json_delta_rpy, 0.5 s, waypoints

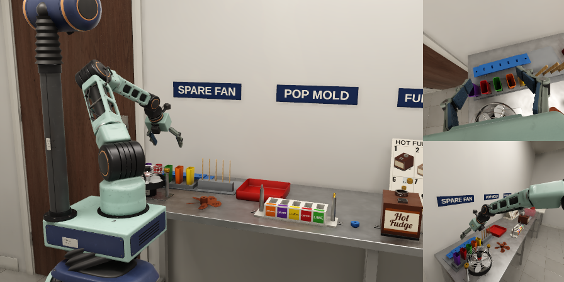R 733 203 207, 65 4 -76, 5 -100 0, 115. Base. Camera -984 -654 615, 92 34 -20, 35 -94 0

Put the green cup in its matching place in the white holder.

{"arm": {"position": {"x": -13.0, "y": 0.7, "z": -75.5}, "rotation": {"roll": 0.1, "pitch": -2.5, "yaw": 0.3}, "grip": 0.31}, "base": {"forward": 0.2, "left": 0.1, "turn_left": 0.0}}
